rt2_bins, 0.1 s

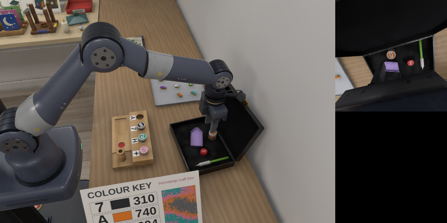R 652 29 76, 0 1 -100, 11 -99 -1, 35. Base. Camera 411 -554 758, 11 70 -70, 98 -17 -2

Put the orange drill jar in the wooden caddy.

0 130 127 126 128 128 128 174 128 128 128
